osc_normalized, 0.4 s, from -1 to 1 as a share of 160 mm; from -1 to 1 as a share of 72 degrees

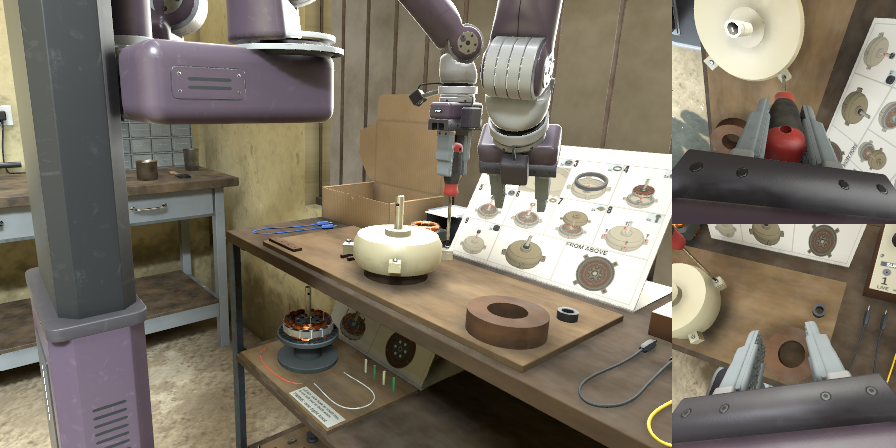R 388 -293 221, 58 28 -76, 45 -89 2, 46. L 492 -73 230, -1 0 -100, 100 0 -1, 32. Base. Camera -242 -705 352, 57 78 -24, 81 -59 1

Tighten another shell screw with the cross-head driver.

[0.000, 0.000, 0.000, 0.000, 0.000, 0.000, 0.02, 0.012, -0.001, 0.000, -0.003, -0.004, -0.685, 0.52, 0.000, 0.000, 0.000]
